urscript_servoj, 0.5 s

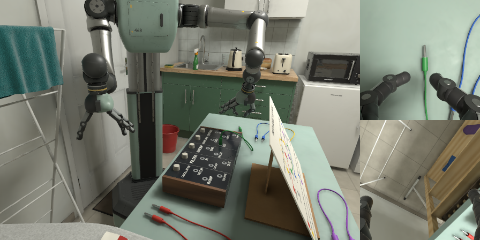R joints 21 -2 5 96 -8 -116 -86, 571 -233 951, 0 -1 -100, 0 100 -1, 126, tips 0 -76 145, 23 103 129, 0 74 147, -23 103 129. L joints 88 54 -121 93 -81 5 10, 396 433 905, -39 14 -91, 47 88 -6, 25, tips 0 22 145, 23 -99 132, 0 -21 147, -23 -103 129. Torso joints 856. Base. Camera 1321 -180 1281, -89 27 -36, 29 96 1
servoj([0.3585, -0.0382, 0.0857, 1.6748, -0.1429, -2.0216, -1.5070]) # right
rq_move(0) # right
set_thumb([0.000, -0.076, 0.145]) # right
set_index([0.023, 0.103, 0.129]) # right
set_middle([0.000, 0.074, 0.147]) # right
set_ring([-0.023, 0.103, 0.129]) # right
servoj([1.5420, 0.9371, -2.1089, 1.6191, -1.4126, 0.0800, 0.1698]) # left
rq_move(204) # left
set_thumb([0.000, 0.022, 0.145]) # left
set_index([0.023, -0.099, 0.132]) # left
set_middle([0.000, -0.021, 0.147]) # left
set_ring([-0.023, -0.103, 0.129]) # left
set_torso([0.856])
set_base([0.000, 0.000, 0.0000])

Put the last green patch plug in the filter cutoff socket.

servoj([0.3547, -0.0393, 0.0833, 1.6811, -0.1429, -2.0240, -1.5047]) # right
set_thumb([0.000, -0.075, 0.145]) # right
set_index([0.023, 0.102, 0.130]) # right
set_ring([-0.023, 0.102, 0.130]) # right
servoj([1.5419, 0.6123, -2.3535, 1.2934, -1.4802, 0.3787, 0.2007]) # left
rq_move(205) # left
set_index([0.023, -0.104, 0.128]) # left
set_base([0.000, 0.000, 0.0001])
